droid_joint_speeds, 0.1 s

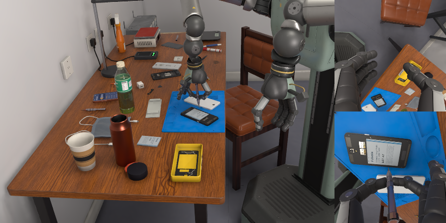R joints 113 39 -123 120 -68 9 -133, 433 -206 65, -7 -4 -100, 51 -86 0, 5, tips 0 -13 129, 23 81 144, 0 10 131, -23 81 144. L joints 139 55 -126 125 -76 15 -26, 472 291 216, 18 0 -98, 98 -2 18, 52, tips 0 36 145, 23 -34 146, 0 -34 146, -23 -34 146. Torso joints 629. Base. Camera 1056 971 770, -33 -80 -49, -90 42 -8

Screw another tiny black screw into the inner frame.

[0.07, -0.11, -0.09, 0.06, 0.05, -0.11, -1.78, 1.00, 0.000, 0.000, 0.000, 0.000, 0.000, 0.000, 0.000, 0.000, 0.000, 0.000, 0.000, 0.000, 0.00, -0.01, 0.00, 0.00, 0.00, 0.00, 0.00, 0.59, 0.000, 0.000, 0.000, 0.000, 0.000, 0.000, 0.000, 0.000, 0.000, 0.000, 0.000, 0.000, 0.000, 0.000, 0.000, 0.00]
